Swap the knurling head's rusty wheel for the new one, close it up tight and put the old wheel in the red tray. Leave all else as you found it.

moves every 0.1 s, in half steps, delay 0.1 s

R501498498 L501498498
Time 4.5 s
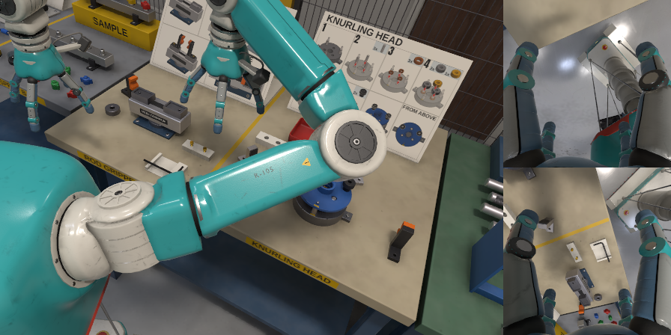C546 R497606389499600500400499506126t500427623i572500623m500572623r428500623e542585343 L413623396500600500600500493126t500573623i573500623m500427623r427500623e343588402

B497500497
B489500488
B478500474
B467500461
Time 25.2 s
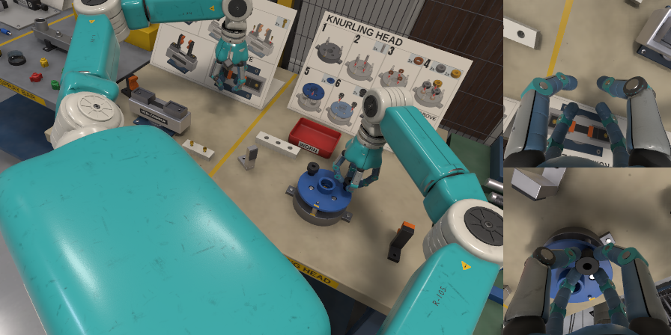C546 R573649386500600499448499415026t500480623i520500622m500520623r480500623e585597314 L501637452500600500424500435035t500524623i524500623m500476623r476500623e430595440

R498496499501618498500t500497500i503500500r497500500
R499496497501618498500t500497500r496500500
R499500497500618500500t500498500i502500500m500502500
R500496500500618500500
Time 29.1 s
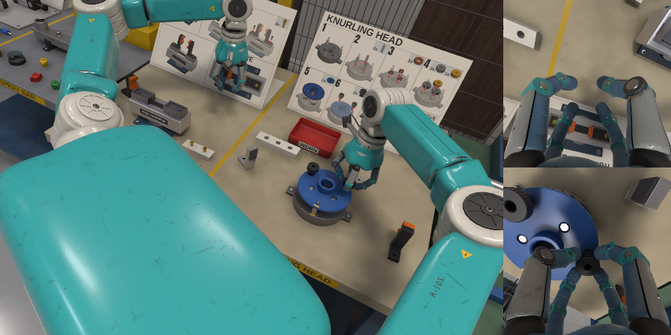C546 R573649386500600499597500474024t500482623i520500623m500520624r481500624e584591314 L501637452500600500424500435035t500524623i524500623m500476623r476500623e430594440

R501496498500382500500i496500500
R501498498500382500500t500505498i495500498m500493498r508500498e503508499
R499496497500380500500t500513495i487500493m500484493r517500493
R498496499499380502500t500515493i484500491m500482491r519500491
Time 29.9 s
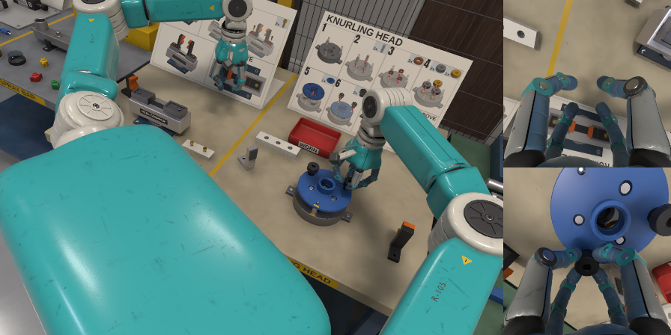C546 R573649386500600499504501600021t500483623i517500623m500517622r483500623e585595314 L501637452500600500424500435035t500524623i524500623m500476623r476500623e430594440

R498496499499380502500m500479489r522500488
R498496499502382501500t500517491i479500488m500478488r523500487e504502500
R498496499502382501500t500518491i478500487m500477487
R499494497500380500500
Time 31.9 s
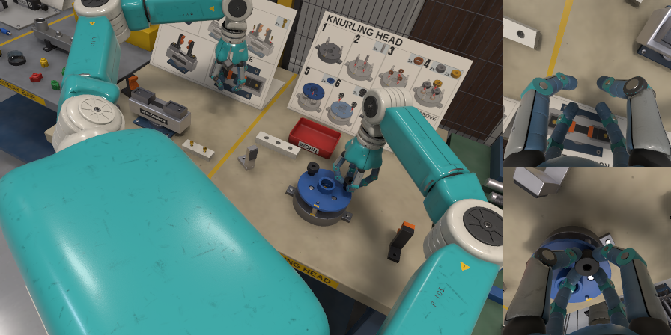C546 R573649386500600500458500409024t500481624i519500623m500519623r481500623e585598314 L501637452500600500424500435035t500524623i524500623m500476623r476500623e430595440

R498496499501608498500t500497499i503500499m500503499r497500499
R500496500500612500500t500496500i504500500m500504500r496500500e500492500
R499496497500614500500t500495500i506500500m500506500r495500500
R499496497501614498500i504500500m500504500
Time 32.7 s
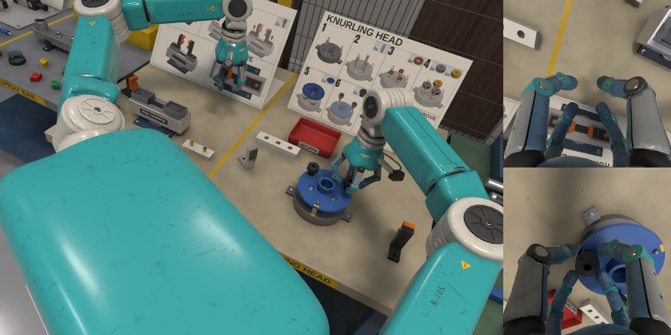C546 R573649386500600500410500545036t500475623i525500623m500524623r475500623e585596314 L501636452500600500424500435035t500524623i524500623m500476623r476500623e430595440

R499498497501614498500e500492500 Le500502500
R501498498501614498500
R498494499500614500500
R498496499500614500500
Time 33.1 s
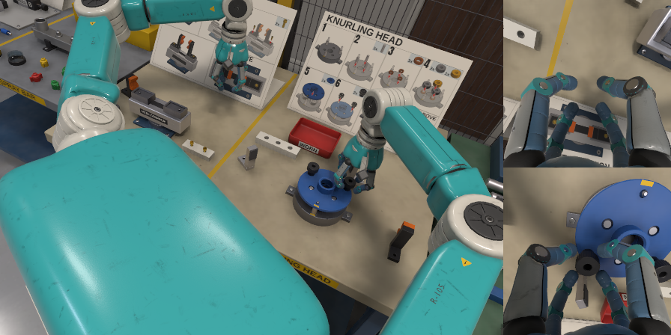C546 R573649386500600500476500597036t500475623i525500623m500524623r475500623e585595314 L501637452500600500424500435035t500524623i524500623m500476623r476500623e430595440

R498498499500614500500e497490501
R498498499500614500500
R499494497501612498500
R499496497501612498500
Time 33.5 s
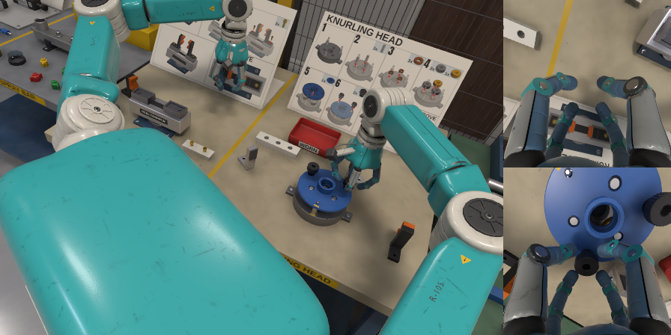C546 R573649386500600500557500582036t500475623i525500623m500524623r475500623e584594314 L501637452500600500424500435035t500524623i524500623m500476623r476500623e430595440

R500496500500614500500e497492503
R498496499500614500500
R498496499500614500500
R499496497501614498500e498488499
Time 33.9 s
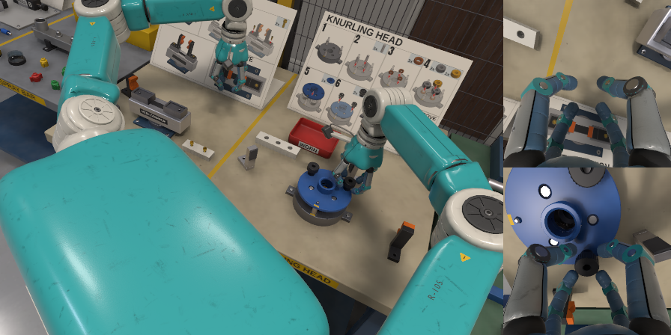C546 R573649386500600500599500510036t500475623i525500623m500524623r475500623e584592314 L501637452500600500424500435035t500524623i524500623m500476623r476500623e430595440

R499498497501614498500
R498496499500614500500
R498498499500614500500e496488500
R498498499500606500500
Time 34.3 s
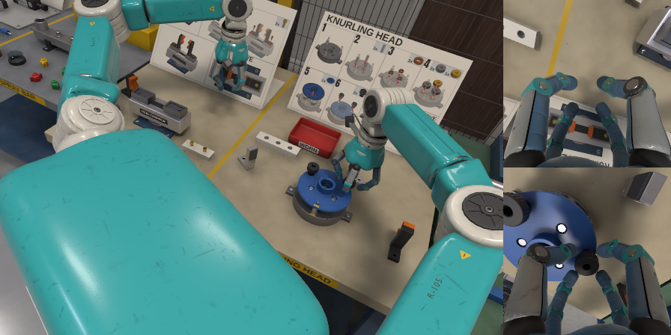C546 R573649386500600500572500431036t500475623i525500623m500524623r475500623e583590314 L501637452500600500424500435035t500524623i524500623m500476623r476500623e430595440

R498494499500566500500
R499496497500524500500
hold
hold
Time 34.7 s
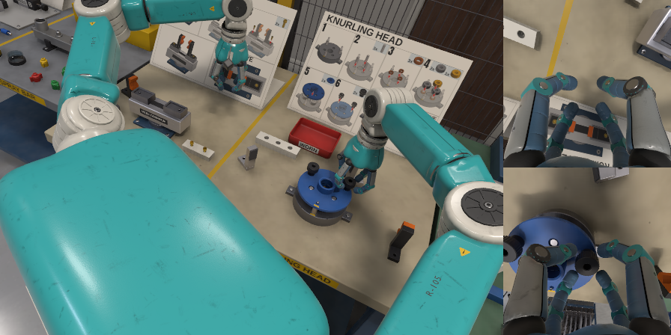C546 R573649386500600500549500413036t500475623i525500623m500524623r475500623e583589314 L501637452500600500424500435035t500524623i524500623m500476623r476500623e430595440

R498496499500498500500t500505500i497500501m500497501r504500500
R498496499500496500500i496500501m500496501r505500500
R498498499t500506500i495500500m500496500r505500500
R498498499500490500500t500506500i494500500m500494500r505500500
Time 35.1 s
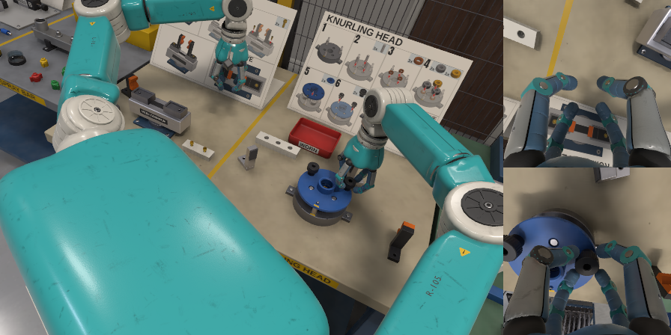C546 R573649386500600500550500414028t500480623i522500624m500522624r479500623e583589314 L501637452500600500424500435035t500524623i524500623m500476623r476500623e430595440

R498496499500452500500t500505500i494500500m500494500r505500500
R499496497500410500500t500500499i494500500r505500500
R499496497500388500500t500504498i495500498m500495498r505500498e502506501
R499496497500382500500t500511495i486500493m500486493r514500493
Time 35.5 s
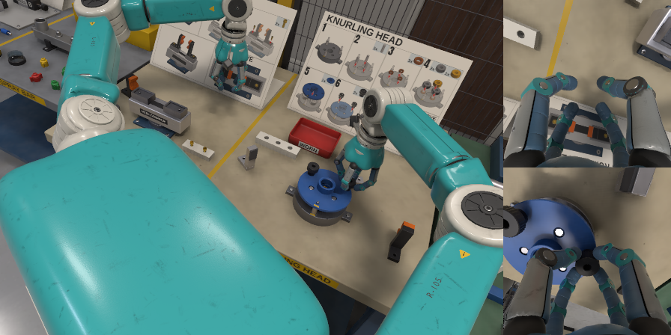C546 R573649386500600499594500465024t500482623i518500624m500519624r482500624e584591314 L501637452500600500424500435035t500524623i524500623m500476623r476500623e430595440

R498496499500382500500t500518491i478500486m500478487r522500487
R500496500500382500500t500519490i475500484m500476485r524500485e502510501
R501496498502382501500i476500485
R501496498502382501500i477500486r523500486
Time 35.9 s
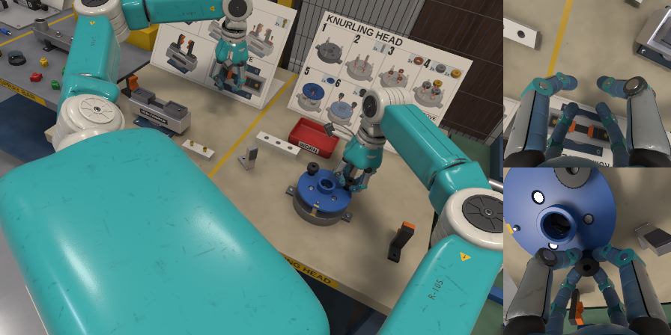C546 R573649386500600500591500541021t500483623i517500623m500517623r483500623e584593314 L501636452500600500424500435035t500524623i524500623m500476623r476500623e430595440

R500496500499382502500e498506504
R500494500500382500500
R498494499500382500500
R498496499500382500500e499504502
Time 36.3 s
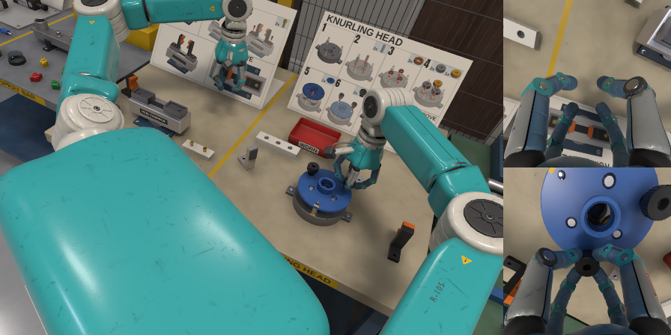C546 R573649386500600500526500597021t500483623i517500623m500517623r483500623e585595314 L501637452500600500424500435035t500524623i524500623m500476623r476500623e430595440

R500496500500382500500
R498494499500382500500
R498494499500382500500
R498496499499382502500e499504502
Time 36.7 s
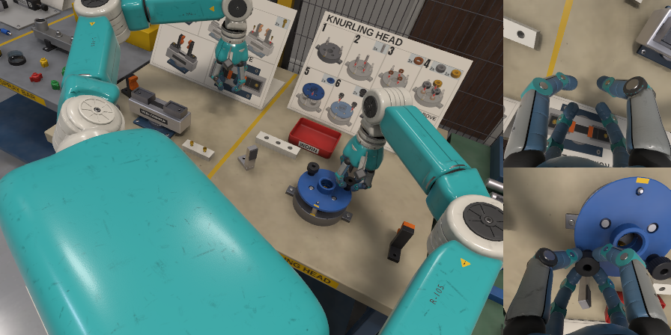C546 R573649386500600499441501581021t500483623i517500623m500517623r483500623e585596314 L501637452500600500424500435035t500524623i524500623m500476623r476500623e430595440

R498496499499380502500
R498496499500380500500
R498496499502382501500e503502499
R498496499500382500500
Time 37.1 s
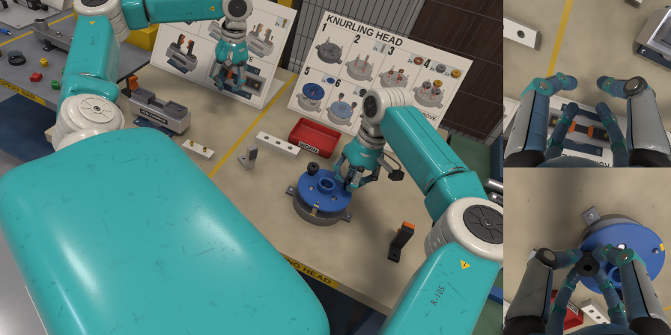C546 R573649386500600500400500504021t500483623i517500623m500518623r483500623e585597314 L501637452500600500424500435035t500524623i524500623m500476623r476500623e430595440

R498494499500382500500
R498496499499382502500e499502502
R498496499499382502500
R499496497500382500500
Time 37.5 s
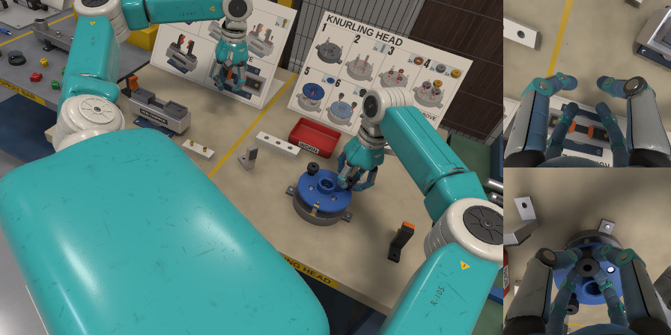C546 R573649386500600499434499425021t500483623i517500623m500518623r483500623e585598315 L501637452500600500424500435035t500524623i524500623m500476623r476500623e430595440

R499496497500382500500
R499496497500390500500e502498501
R499496497500430500500
hold
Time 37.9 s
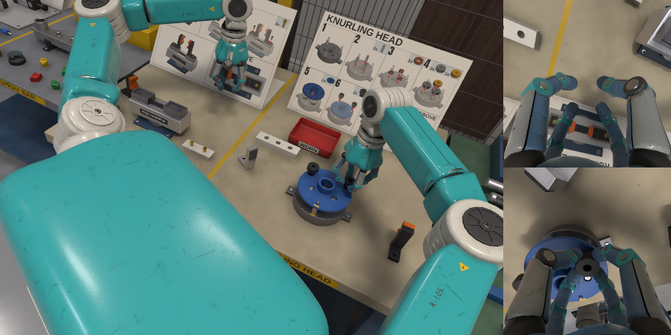C546 R573649386500600500503500400021t500483623i517500623m500518623r483500623e585598314 L501637452500600500424500435035t500524623i524500623m500476623r476500623e430597440

R499496497500496500500
hold
Rt500513493i482499490m500482491r518499491
R499496497500502500500t500505498i493500497m500494497r506500497
R499496497500510500500t500499500i501500500m500501500r499500500
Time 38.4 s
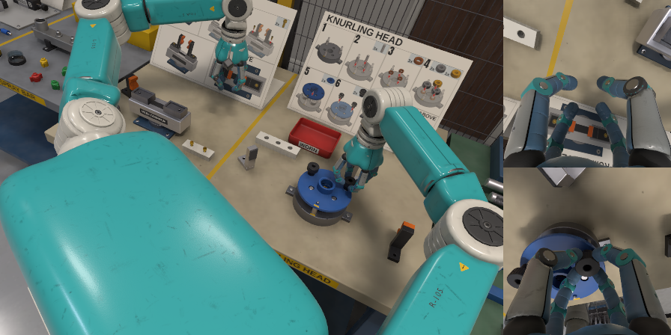C546 R573649386500600500503500400021t500483623i517500623m500518623r483500623e585598314 L501637452500600500424500435035t500524623i524500623m500476623r476500623e430596440

R499496497500550500500t500498500i502500500m500502500r498500500
R499496497500592500500t500497500i503500500m500503500r497500500
R501496498500612500500t500496500i504500500m500504500r496500500e502496501
R500498500500618500500t500494500i505500500m500505500r495500500
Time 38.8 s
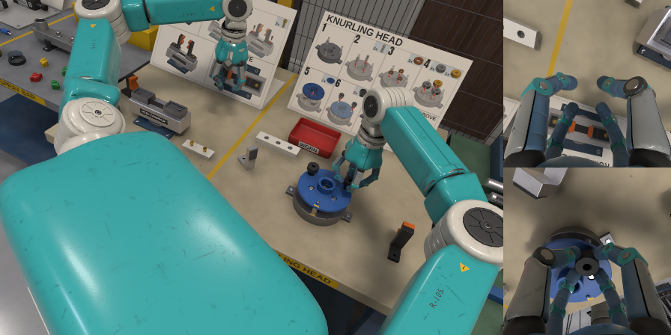C546 R573649386500600500448500415028t500479624i521500623m500521623r479500623e585598314 L501637452500600500424500435035t500524623i524500623m500476623r476500623e430596440

R498498499501618498500t500496500
R496498498501618498500e497492501
R498496499500618500500
R498496499500618500500
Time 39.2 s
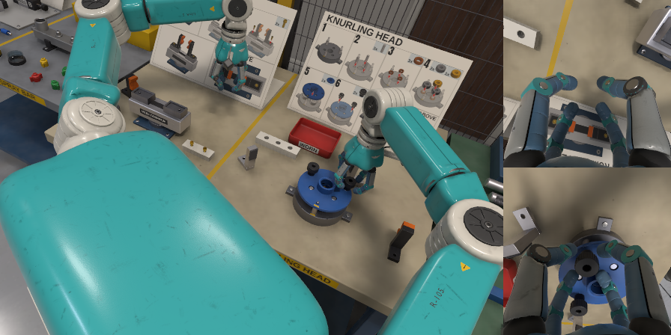C546 R573649386500600500401500487036t500475624i525500623m500525623r475500623e585597314 L501637452500600500424500435035t500524623i524500623m500476623r476500623e430596440

R499498497500618500500e497492501 Le500502500
R498496499500618500500
R498494499500618500500
R498496499500618500500
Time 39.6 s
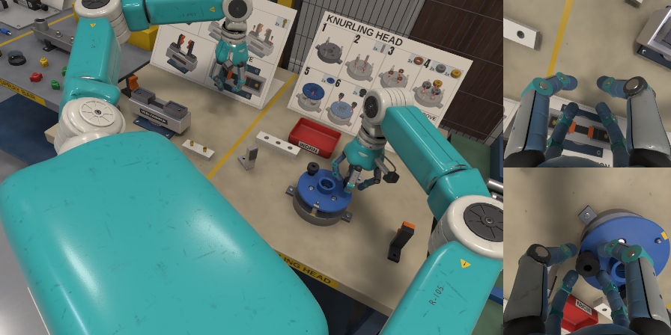C546 R573649386500600500421500561036t500475624i525500623m500525623r475500623e585595314 L501637452500600500424500435035t500524623i524500623m500476623r476500623e430596440

R498498499500618500500e498490499
R499498497498618499500
R499494497499618497500
R498498499501618498500e499492497
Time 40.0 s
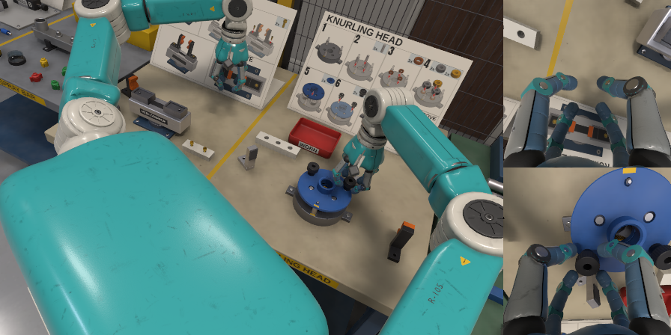C546 R573649386500600499498501600036t500475624i525500623m500525623r475500623e584594314 L501637452500600500424500435035t500524623i524500623m500476623r476500623e430596440

R498498499500618500500
R498496499500618500500
R498496499501618498500e497486497
R498496499501618498500
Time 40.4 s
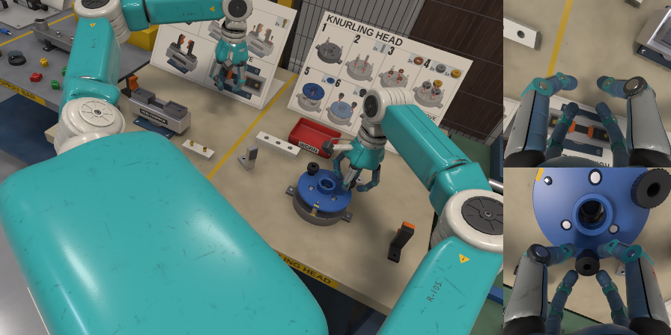C546 R573649386500600499583500556036t500475624i525500623m500525623r475500623e584592314 L501637452500600500424500435035t500524623i524500623m500476623r476500623e430596440

R499496497500618500500
R499496497500618500500e497490501
R499496497501618498500
R498496499501618498500e495482498
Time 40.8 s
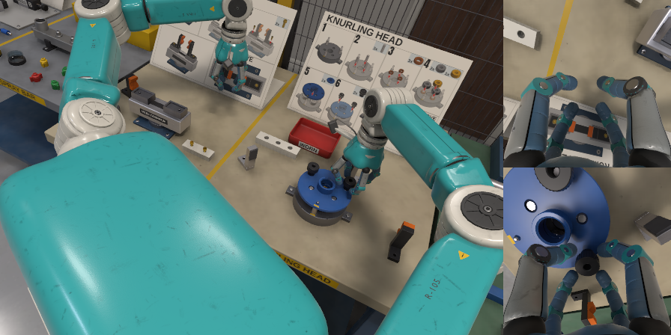C546 R573649386500600499598500481036t500475624i525500623m500525623r475500623e583589314 L501637452500600500424500435035t500524623i524500623m500476623r476500623e430596440

R498498499500618500500
R498496499500610500500
R498496499500570500500
hold
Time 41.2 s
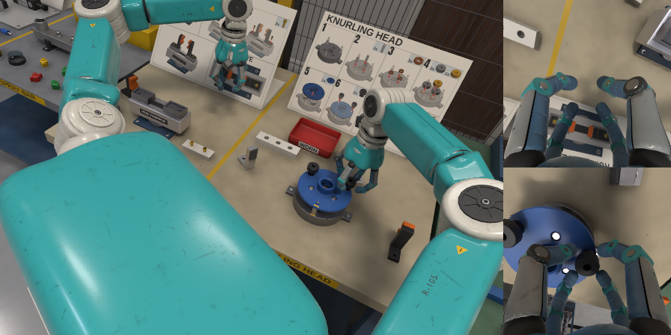C546 R573649386500600500553500415036t500475624i525500623m500525623r475500623e582587314 L501637452500600500424500435035t500524623i524500623m500476623r476500623e430596440

hold
hold
Rt500505500i495500500m500496500r504500500
R498496499500498500500t500506500i494500500m500495500r505500500
Rt500506500m500495500r505500500
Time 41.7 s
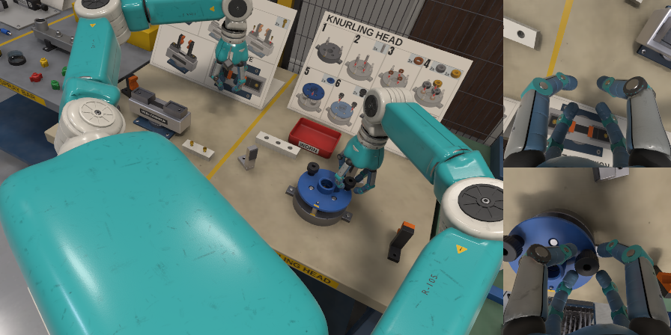C546 R573649386500600500550500413033t500477624i523500624m500523623r477500623e582587314 L501637452500600500424500435035t500524623i524500623m500476623r476500623e430596440

R498498499500490500500t500506500i494500500m500495500r505500500
R499498497500450500500t500506500i494500500m500495500r505500500
R499496497500408500500t500501500i499500500m500495500r505500500e503506497
R499496497500388500500t500505498i493500497m500494498r505500498
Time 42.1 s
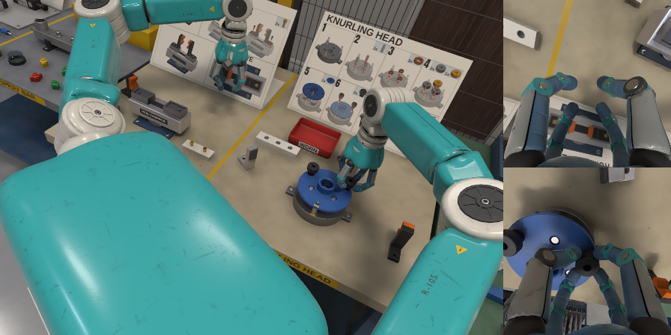C546 R573649386500600500570500429024t500482625i519500624m500519624r481500624e583588314 L501637452500600500424500435035t500524623i524500623m500476623r476500623e430596440

R499498497500384500500t500512493i484500491m500486492r514500492
R499498497500382500500t500518490i476500486m500479487r521500487e504510500
R499496497500382500500t500514493i481500490m500483491r517500491
R501496498500382500500t500515492i479500489m500481490r518500490
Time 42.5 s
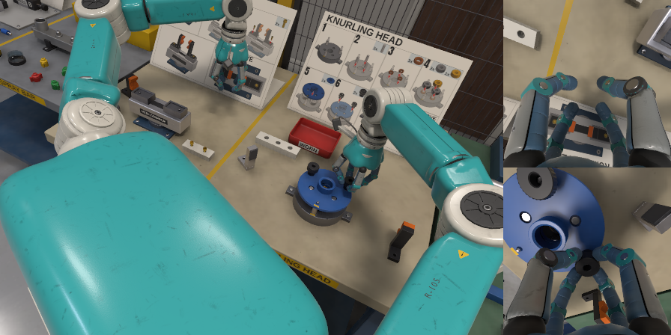C546 R573649386500600499600500509021t500483623i518500623m500518623r483500623e584590314 L501637452500600500424500435035t500524623i524500623m500476623r476500623e430596440

R501496498499382502500t500516492i478500488m500480489r519500490e501510503
R500494500499382502500t500517491i477500487m500479488r520500489
R498494499502382501500t500518490i475500485m500477487r522500487
R499496497502382501500e504508500
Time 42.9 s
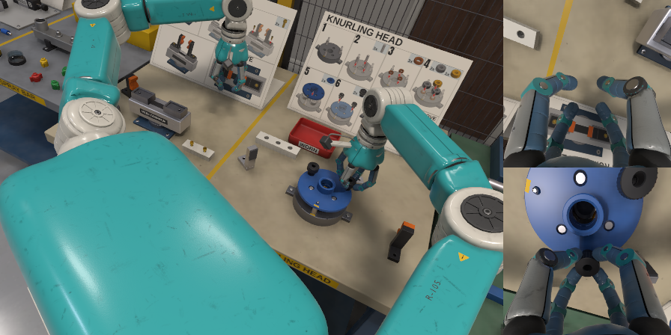C546 R573649386500600500546500589021t500483623i517500623m500518623r483500623e584593314 L501637452500600500424500435035t500524623i524500623m500476623r476500623e430596440

R500496500500382500500
R498494499500382500500t500516491i478500487m500479488r520500489
R498494499500382500500t500517490i477500486m500478487r521500488e500504500
R498496499500382500500t500516492i479500489m500480490r519500490
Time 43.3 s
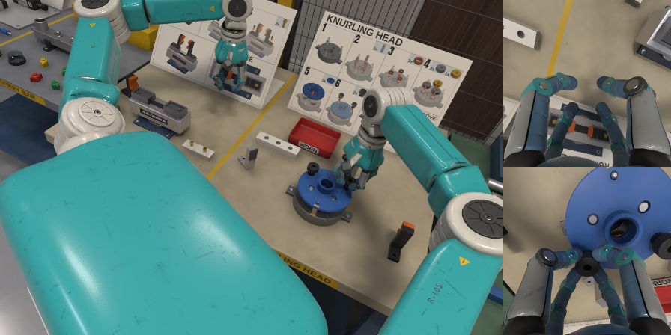C546 R573649386500600500471500596021t500483623i517500623m500518623r483500622e585595314 L501637452500600500424500435035t500524623i524500623m500476623r476500623e430596440

R498494499500382500500t500513494i482500491m500484492r516500492
R498494499499380502500e499506502
R498496499500380500500
R499496497502382501500t500514493i481500490m501482491
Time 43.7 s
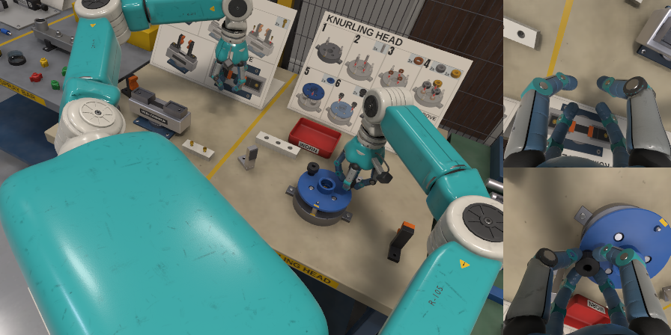C546 R573649386500600499403500526021t500483624i518500623m500518623r483500623e585596314 L501637452500600500424500435035t500524623i524500623m500476623r476500623e430596440

R499496497499382502500i482499490m501483491e500504500
R498496499500382500500
R499496497500382500500t500515492i480499489m501481490r518499490
R499494497500382500500t500513493i482499491m501483492r516499492e500502500
